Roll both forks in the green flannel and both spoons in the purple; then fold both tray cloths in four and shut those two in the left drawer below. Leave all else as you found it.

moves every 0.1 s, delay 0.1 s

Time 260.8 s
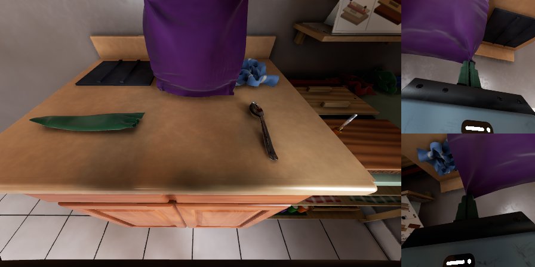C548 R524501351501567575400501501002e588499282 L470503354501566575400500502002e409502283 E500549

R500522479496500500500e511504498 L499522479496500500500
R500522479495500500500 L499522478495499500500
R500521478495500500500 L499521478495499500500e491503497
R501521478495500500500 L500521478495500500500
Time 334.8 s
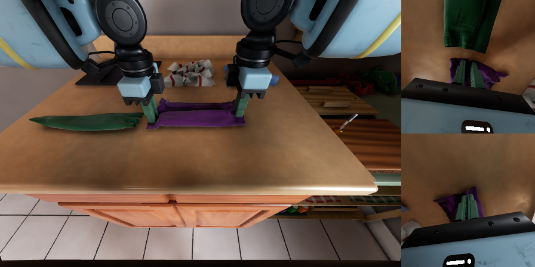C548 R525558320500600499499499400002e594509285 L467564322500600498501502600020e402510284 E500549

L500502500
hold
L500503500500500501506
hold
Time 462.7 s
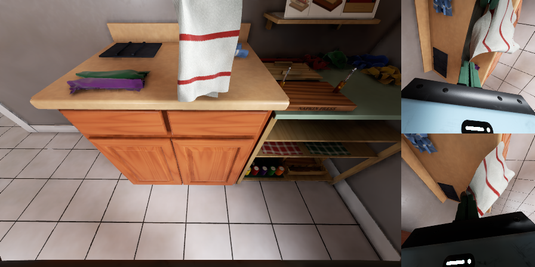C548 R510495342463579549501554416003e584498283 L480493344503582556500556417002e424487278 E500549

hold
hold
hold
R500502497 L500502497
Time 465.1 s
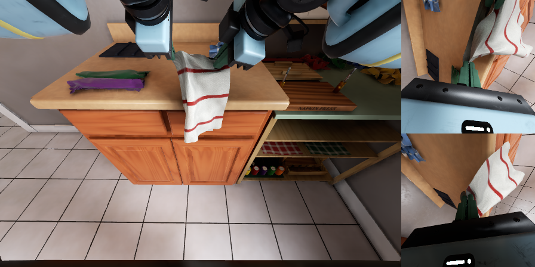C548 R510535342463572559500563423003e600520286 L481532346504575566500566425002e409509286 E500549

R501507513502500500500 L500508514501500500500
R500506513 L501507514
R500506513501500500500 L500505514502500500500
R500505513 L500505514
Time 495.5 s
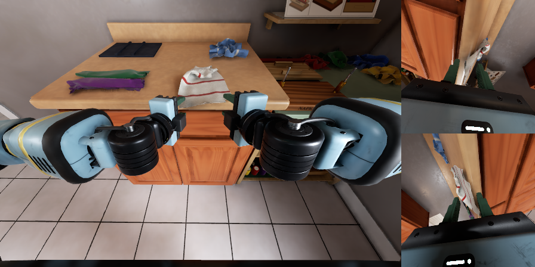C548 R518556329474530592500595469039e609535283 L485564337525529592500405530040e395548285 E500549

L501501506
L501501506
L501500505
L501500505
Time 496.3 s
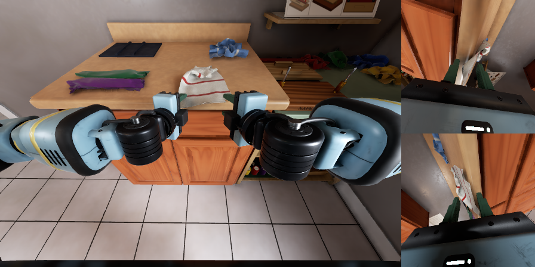C548 R518556329474530592500595469039e609535283 L486564341525529592500405530040e396548286 E500549

hold
hold
L500499500500500500493
L500499500500500500479
L500498500
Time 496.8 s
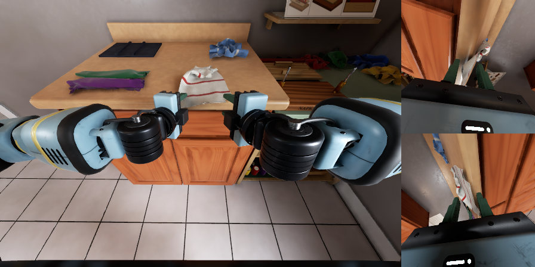C548 R518556329474530592500595469039e609535283 L486564342525529592500405530027e396548286 E500549

L500498500500501499488
L500497501
L500498501499501500495
L500498500
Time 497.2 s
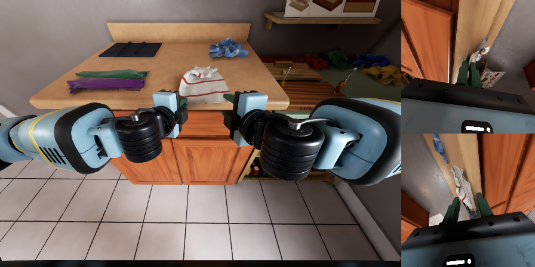C548 R518556329474530592500595469039e609535283 L486563342527529592500405531003e396548286 E500549

L500500500
hold
hold
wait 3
R499502500 L498500499
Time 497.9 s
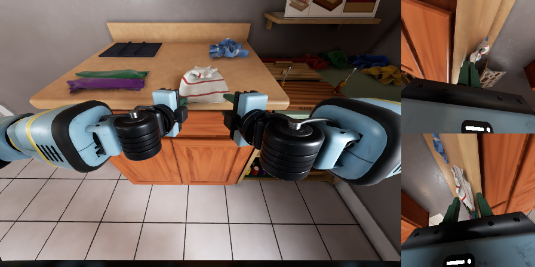C548 R518556329474530592500595469039e609535283 L486563342527530592500405531002e396547286 E500549

R498504500 L497500498e495496498
R496505500 L495500496500502500500
R495506500 L494500495500503500500
R494507499 L493500494500503500500
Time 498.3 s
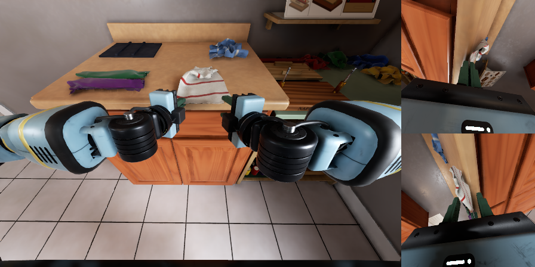C548 R517559329474530592500595469039e608537284 L484563340529530591501405531002e393547284 E500549

R494508499 L493499495500503500500
R494508500 L494500495500503500500
R495507500501500501500e495502503 L494500495501503500500
R496506500 L494500496
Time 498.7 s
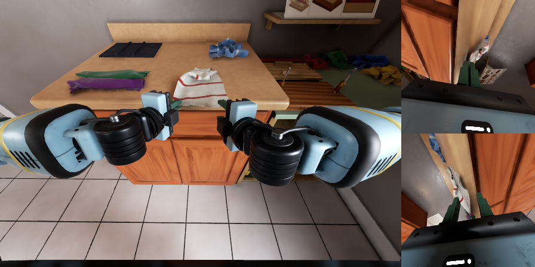C548 R514562329474530592500595469039e605539285 L481563338533529590502405530002e388547280 E500549

R497504500 L496500497500501500500
L498500498
hold
hold
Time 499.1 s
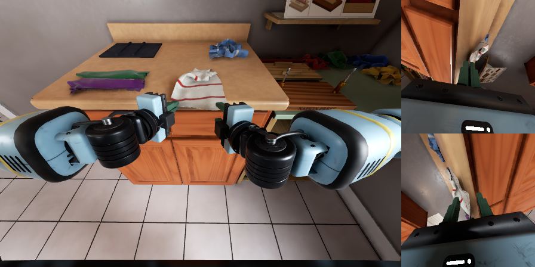C548 R513564329474529592499595469039e604540286 L480563337534529590502405530002e386547279 E500549

hold
R499500502
R498500504
R497501506
R497501507
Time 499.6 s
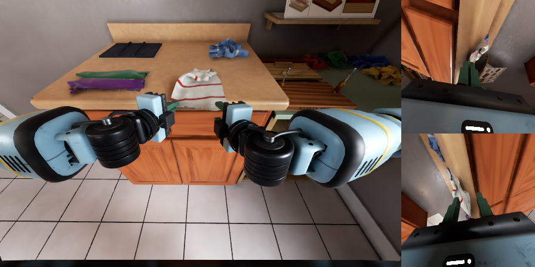C548 R513564331474529592500595469039e604540286 L480563337534529590502405530002e386547279 E500549

R496501509500500499500
R496501509
R497501510
R497501510
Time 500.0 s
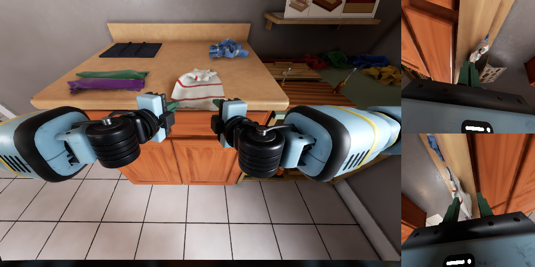C548 R511564335475530592500595469039e602540287 L480563337534529590502405530002e386547279 E500549

R497500509
R498500508
R499500507
R499500505
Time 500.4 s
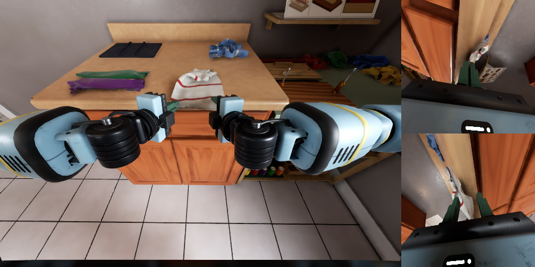C548 R510564339474530592500595469039e601540288 L480563337534529590502405530002e386547279 E500549

hold
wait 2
R500499500500500500494
R500498501500500500480
R500497501
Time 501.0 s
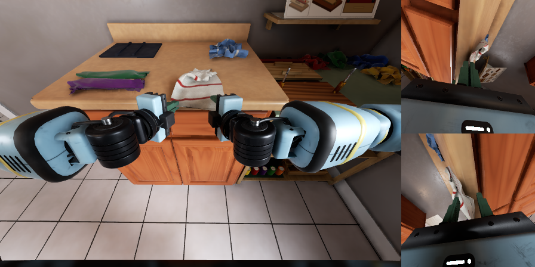C548 R510564339474530592500595469031e601540288 L480563337534529590502405530002e386547279 E500549

R500497500500500500484
hold
R500498500499500501495
R500498500
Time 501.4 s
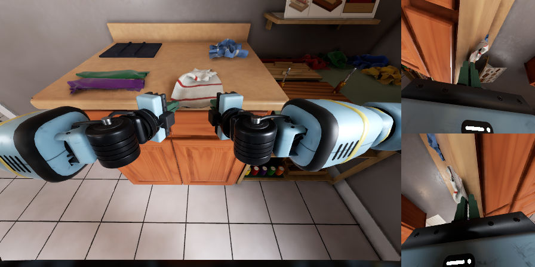C548 R510562339474529592500595470003e601539288 L480563337534529590502405530002e386547279 E500549

hold
R500501500
hold
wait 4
R500496500 L500495501499500501500
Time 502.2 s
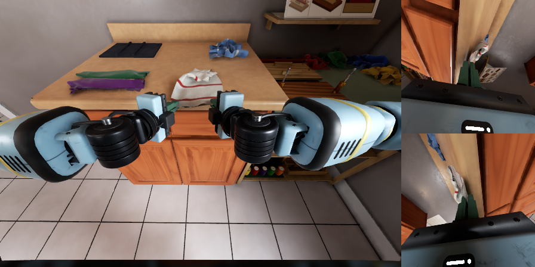C548 R510562339474530592499595469002e602539288 L480563337534529590502405530002e386547279 E500549

R500489500497500499500e499487500 L500489502497500501500
R500482500495500499500e501480499 L501483503495499501500
R499476500494499500500 L501479503494498501500
R499473500493499500500 L500476503493498501500
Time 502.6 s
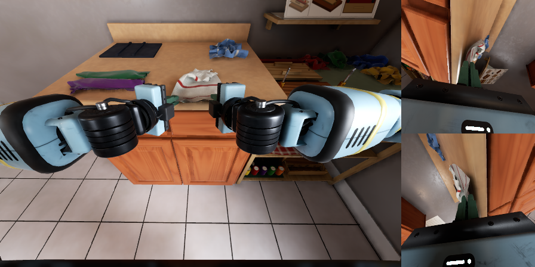C548 R510555340474536590500593463002e602533287 L480556339532535588503407536002e388541281 E500549

R499472500493499500500 L500475503493499501500
R499471500493500500500 L500472503493500501500
R500471500493500500500 L500471503493500501500
R500471501493500500500e498478496 L500471502493499501500e506476501
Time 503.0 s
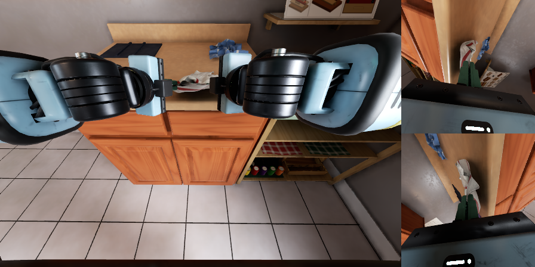C548 R510543340473545585501589453002e601524286 L480544340531545584503411546002e389531282 E500549

R500471501493500500500e497478496 L500472502493499501500e506475500
R500470500493500500500e497480496 L500471502493500501500
R500470500493500500500 L500471502493500501500
R500471501494500500500 L500471502493500500500
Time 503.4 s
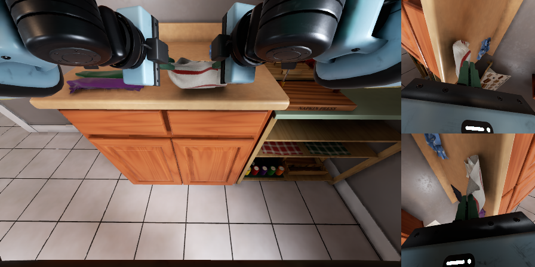C548 R510530339473554580501583444002e600515284 L480531341530553579504417555002e392521282 E500549

R500471501494500500500 L501472502493500500500
R500471501493500500500 L500471502493500501500
R500471500493500500500 L500471501493500501500
R500470500493500500500 L500471501493500501500
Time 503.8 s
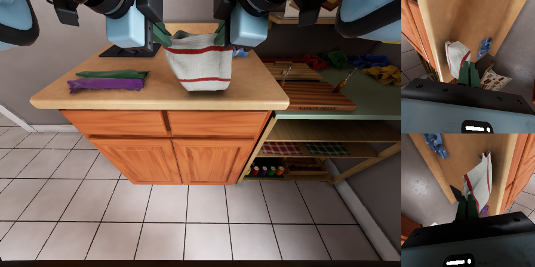C548 R510517340473562574501577436002e596508284 L480518342530562573504423564002e397513282 E500549

R500471500492501500500 L500471501493500501500
R500471500492500500500e486481496 L500471501493499501500e514479499
R500470500493500500500 L500471501493499500500e515479498
R500470500493500500500 L501471500492500500500
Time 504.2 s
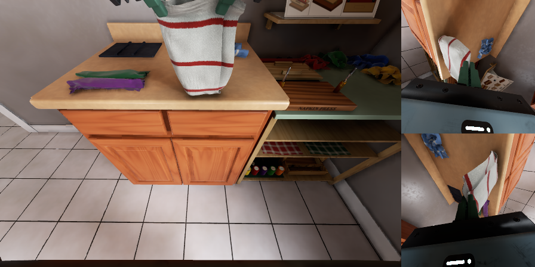C548 R510504340473570566501569428002e590501282 L481506342530569566504430572002e403505282 E500549

R500472501493500500500 L500471500492500501500
R500474501493500500500 L500473501493500501500
R500475500494500500500 L500475501494499501500
R500479500496501500500 L500480500495499500500
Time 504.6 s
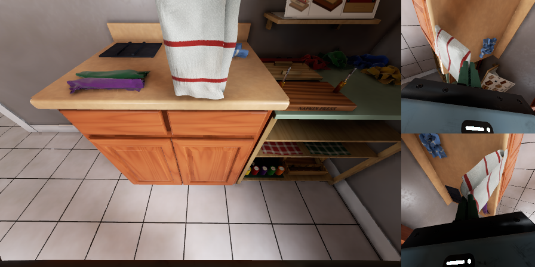C548 R510493340473577558502561421002e582494281 L480494343529577557505439579002e412498281 E500549

R500485500497501500500 L500486500497500500500
R500493500 L500493500
R500498500
L500500501
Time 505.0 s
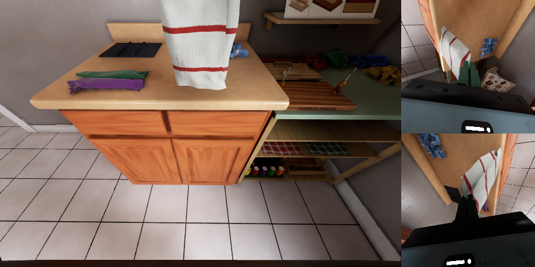C548 R510489340474578557501559419002e579492280 L481490342529578555505441581002e415495281 E500549

hold
hold
hold
hold
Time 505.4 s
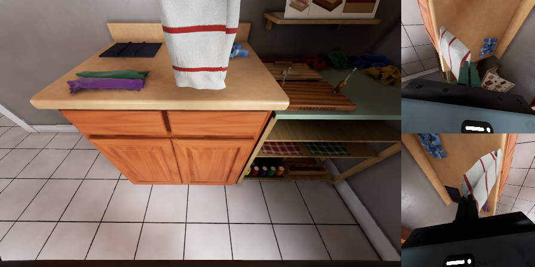C548 R510489340474578557501559419002e579492280 L480490343529578555505441581002e415495281 E500549

hold
hold
hold
hold
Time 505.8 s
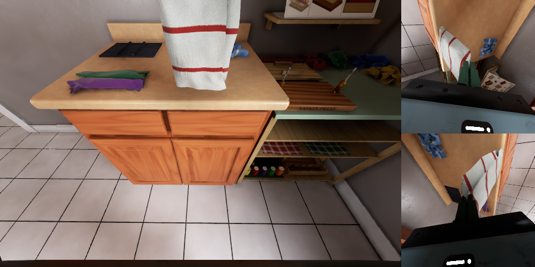C548 R510489340474578557501559419002e579492280 L481490343529578555505441581002e415495281 E500549

hold
hold
hold
hold
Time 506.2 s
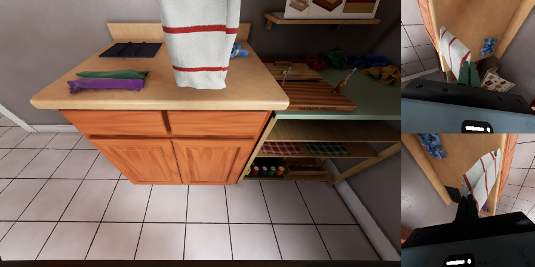C548 R510489340474578557501559419002e579492280 L480490343529578555505441581002e415495281 E500549

hold
hold
hold
hold
